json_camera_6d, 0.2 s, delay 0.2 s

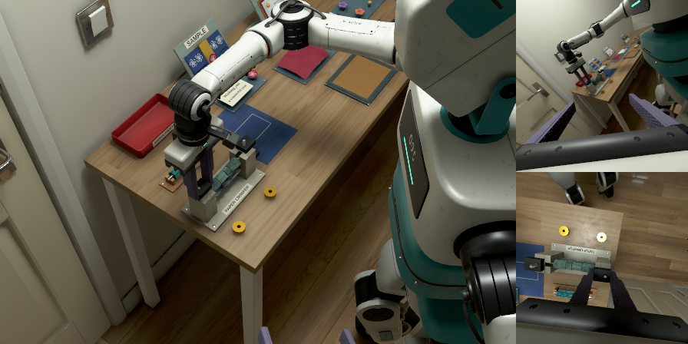R -123 30 1272, 0 61 79, -58 64 -50, 37. L 75 261 932, -21 -49 85, 95 10 30, 128. Base. Camera 1956, 0 -61 -79
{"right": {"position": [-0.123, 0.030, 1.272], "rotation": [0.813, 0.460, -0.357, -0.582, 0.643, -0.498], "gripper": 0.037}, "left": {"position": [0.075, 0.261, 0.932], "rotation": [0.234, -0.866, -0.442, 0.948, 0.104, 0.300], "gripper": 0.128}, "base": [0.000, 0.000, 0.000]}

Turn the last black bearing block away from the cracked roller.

{"right": {"position": [-0.121, 0.029, 1.264], "rotation": [0.394, 0.727, -0.562, -0.919, 0.312, -0.241], "gripper": 0.009}, "left": {"position": [0.076, 0.261, 0.932], "rotation": [0.234, -0.866, -0.442, 0.948, 0.104, 0.300], "gripper": 0.128}, "base": [0.000, 0.000, 0.000]}
